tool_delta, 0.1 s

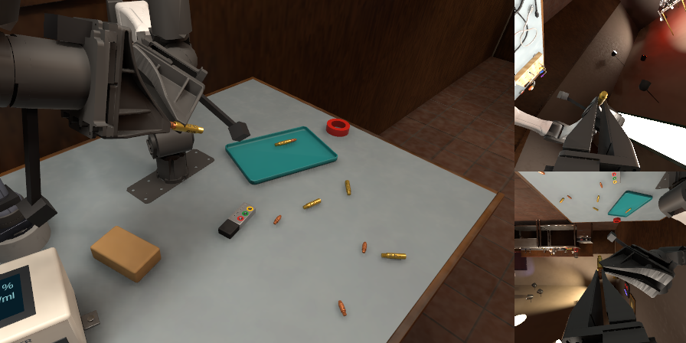R -97 223 356, 68 36 64, -72 18 67, 6. L -78 235 384, -3 -14 -99, 52 -85 11, 9. Camera 527, 3 62 78, 100 -5 0

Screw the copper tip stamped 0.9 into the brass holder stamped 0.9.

R500501500507500549496 L500500500500500500495
